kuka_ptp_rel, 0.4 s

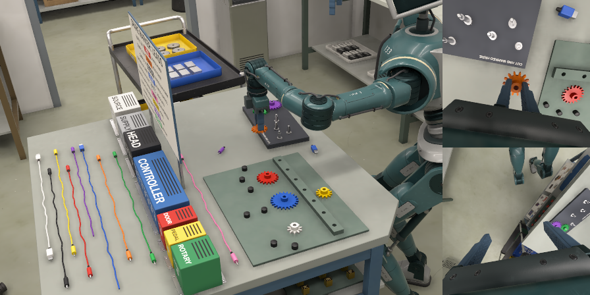R joints 157 42 -120 98 -42 104 -131, 355 -218 352, 0 0 -100, 0 100 0, 110. L joints 92 52 -84 92 91 -97 75, 498 282 92, 0 -1 -100, -57 82 0, 20. Torso joints 331. Base. Camera -63 1774 986, 37 -77 -52, -92 -38 -8

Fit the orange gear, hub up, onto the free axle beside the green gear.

R: PTP_REL {A1 -0.14, A2 0.32, A3 -0.15, A4 0.76, A5 -0.23, A6 -0.54, A7 0.22}
L: PTP_REL {A1 -0.51, A2 -15.18, A3 -0.05, A4 -8.60, A5 -1.06, A6 0.33, A7 5.55}
L: GRIP(0.0)
SET_torso({t1 4.1})
